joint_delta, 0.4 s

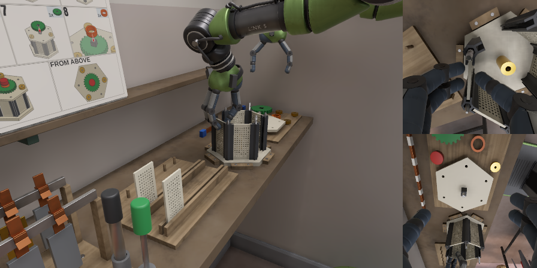R joints 0 -1 99 22 -63 164, 514 -157 202, -6 21 -98, -96 -28 0, 100, tips 0 -59 145, 12 58 147, -12 57 146. L joints 1 10 72 32 -97 59, 505 176 107, 10 4 -99, -48 -88 -8, 12, tips 0 15 146, 12 -15 146, -12 -14 147. Torso joints 842. Base. Camera 134 777 351, 55 -75 -36, -81 -58 -3

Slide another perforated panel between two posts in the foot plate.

R500500500500500500501t500501500i500501500m500501500 L523492593488388473506t500504500i500497500m500497499 B500500500
